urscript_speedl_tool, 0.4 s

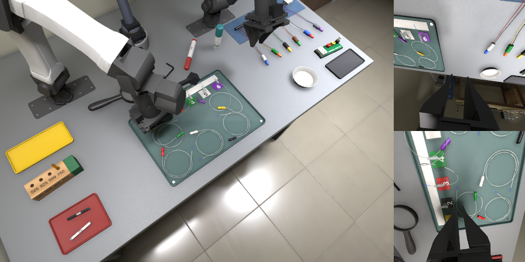R -45 638 338, 9 100 -2, 65 -8 -75, 13. L 212 564 561, 23 87 -43, 87 2 50, 30. Camera 700, 5 91 41, 100 -6 0

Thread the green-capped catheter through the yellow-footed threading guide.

speedl(in_tool([0.004, 0.002, 0.002, 0.01, 0.00, 0.02]), a=5) # right
rq_move(210) # right
speedl(in_tool([0.007, 0.024, -0.005, 0.00, -0.03, 0.01]), a=5) # left
rq_move(153) # left
